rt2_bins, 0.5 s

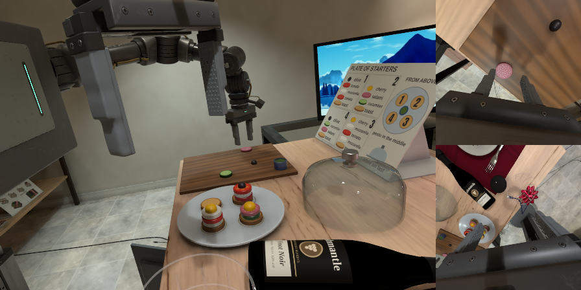R 431 -212 305, 0 0 -100, -64 -77 0, 110. L 563 488 60, -1 0 -100, -82 -58 1, 54. Base. Camera 464 -451 349, 0 95 -30, 99 -5 -15

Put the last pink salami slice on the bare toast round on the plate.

0 128 128 128 128 128 128 0 130 134 124 128 127 128 131 128 128 128
